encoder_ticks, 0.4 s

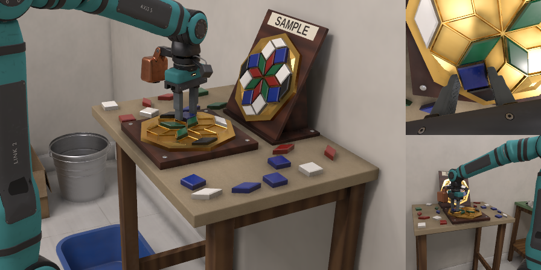R joints -25 -2 114 0 68 -86, 557 233 45, 0 0 -100, -93 -36 0, 43. Camera -67 -995 579, 44 80 -40, 88 -48 1
1762,2023,3350,2047,2820,1072,43

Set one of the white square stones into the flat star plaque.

1719,2077,3265,1948,2865,1146,43
